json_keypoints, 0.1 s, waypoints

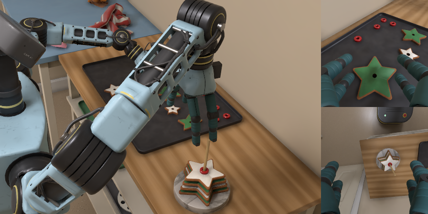R 398 -257 370, 0 0 -100, 0 100 0, 112, tips 19 -66 131, 19 66 131, -19 66 131, -19 -66 131. L 591 311 60, 59 -61 -53, -72 -70 0, 71, tips 19 44 130, 19 -44 131, -19 -44 131, -19 44 130. Base. Camera 73 -852 912, 31 73 -61, 93 -37 4
{"right": {"points": [398.6, -257.2, 489.9, 398.4, -323.0, 369.9, 398.3, -191.3, 370.0], "thumb": [18.6, -65.8, 131.2], "index": [18.6, 65.7, 131.2], "middle": [-18.6, 65.7, 131.2], "ring": [-18.6, -65.7, 131.2]}, "left": {"points": [520.3, 384.2, 123.8, 558.2, 279.1, 60.4, 623.8, 342.6, 60.2], "thumb": [18.6, 44.0, 130.3], "index": [18.6, -43.5, 130.8], "middle": [-18.6, -43.5, 130.6], "ring": [-18.6, 43.6, 130.2]}, "base": [0.0, 0.0, 0.000]}

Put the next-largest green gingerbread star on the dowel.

{"right": {"points": [398.6, -257.3, 489.9, 398.5, -323.0, 369.8, 398.4, -191.3, 369.9]}, "left": {"points": [520.4, 383.9, 110.4, 558.3, 279.2, 46.6, 623.9, 343.2, 46.1], "thumb": [18.6, 44.1, 130.3], "index": [18.6, -43.8, 130.8], "middle": [-18.6, -43.8, 130.6], "ring": [-18.6, 43.9, 130.2]}, "base": [-0.1, 0.4, 0.000]}
